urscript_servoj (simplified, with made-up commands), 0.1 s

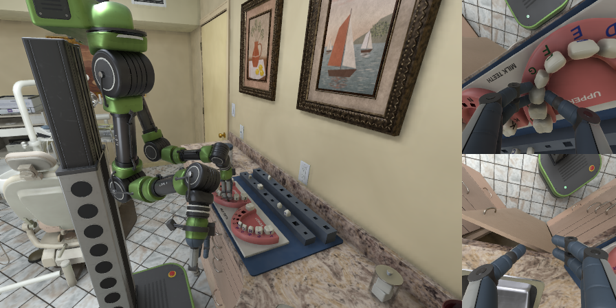R joints 51 -17 133 -37 -97 -123, 201 -477 132, 0 0 -100, 49 87 0, 41, tips 0 -29 146, 12 28 146, -12 28 147. L joints -47 12 91 -34 -100 -81, 445 -96 63, 6 -19 -98, 57 81 -12, 15, tips 0 15 143, 12 -17 146, -12 -18 146. Torso joints 721. Base. Camera 108 -921 634, 36 86 -37, 93 -38 1
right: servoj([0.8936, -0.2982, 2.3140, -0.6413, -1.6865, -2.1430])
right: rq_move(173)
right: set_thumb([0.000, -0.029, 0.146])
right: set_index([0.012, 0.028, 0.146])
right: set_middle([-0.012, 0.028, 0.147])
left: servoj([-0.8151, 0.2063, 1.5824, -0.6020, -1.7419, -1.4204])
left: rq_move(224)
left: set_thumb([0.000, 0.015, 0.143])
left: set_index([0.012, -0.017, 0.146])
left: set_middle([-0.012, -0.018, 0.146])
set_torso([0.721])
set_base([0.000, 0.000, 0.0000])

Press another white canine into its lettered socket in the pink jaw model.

right: servoj([0.8907, -0.2927, 2.3141, -0.6434, -1.6936, -2.1453])
right: set_thumb([0.000, -0.030, 0.146])
right: set_index([0.012, 0.028, 0.147])
right: set_middle([-0.012, 0.028, 0.146])
left: servoj([-0.8161, 0.2066, 1.5549, -0.5986, -1.7305, -1.4113])
left: rq_move(254)
left: set_thumb([0.000, -0.003, 0.136])
left: set_index([0.012, -0.002, 0.140])
left: set_middle([-0.012, -0.002, 0.140])
set_torso([0.720])
set_base([0.000, 0.000, -0.0005])
